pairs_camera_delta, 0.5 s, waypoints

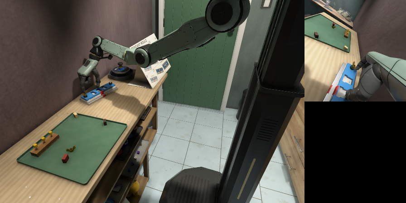R -367 -86 1099, 1 84 54, -66 41 -63, 50, tips 19 11 149, 19 107 149, 8 52 89, -13 49 79. Base. Camera 585, -2 -84 -54

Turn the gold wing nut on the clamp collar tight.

position x=+19 y=+15 z=-23 rotation rx=+0.0 ry=+0.1 rz=-0.1 grip=-4 thumb thumb_x=+1 thumb_y=+0 thumb_z=+0 index index_x=+1 index_y=-9 index_z=+1 middle middle_x=+0 middle_y=+1 middle_z=-1 ring ring_x=+0 ring_y=+0 ring_z=-1 | base forward=+0 left=+0 turn_left=+0.0
